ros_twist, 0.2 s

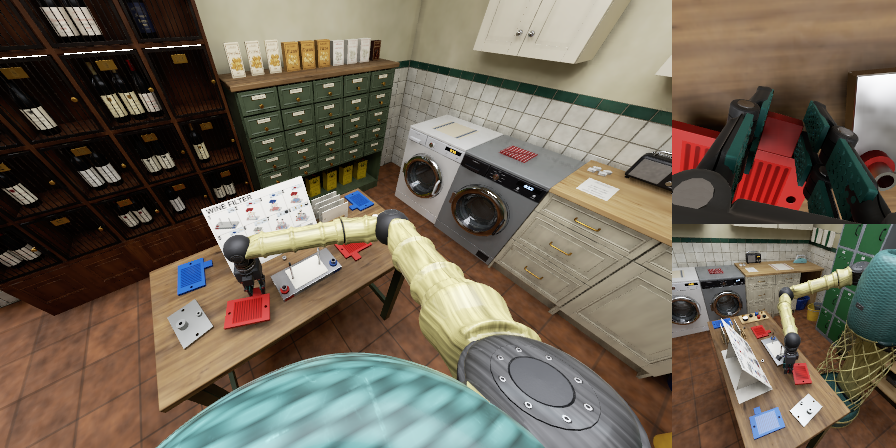R 645 79 49, 0 0 -100, -17 -98 0, 31. Base. Camera 126 -31 817, 66 -27 -70, -38 -92 0

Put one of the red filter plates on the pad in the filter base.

twist: {linear: {x: -0.017, y: -0.050, z: 0.169}, angular: {x: -0.04, y: -0.02, z: 0.96}}
gripper: {position: 0.021}
cmd_vel: {linear: {x: 0.000, y: 0.000}, angular: {z: 0.00}}
